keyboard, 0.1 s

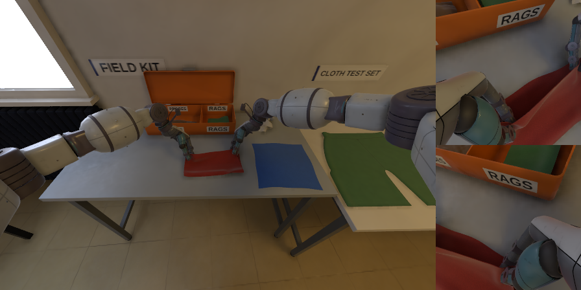R 84 585 542, -37 63 -68, -21 66 72, 0, tips 22 54 153, 30 68 156, 6 63 155. L -141 584 502, 37 63 -68, -21 -66 -72, 0, tips 21 -51 152, 30 -69 155, 6 -64 154. Base. Head 0 45. Camera 1447, 0 71 71, 100 0 0

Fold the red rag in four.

R> f1 s1
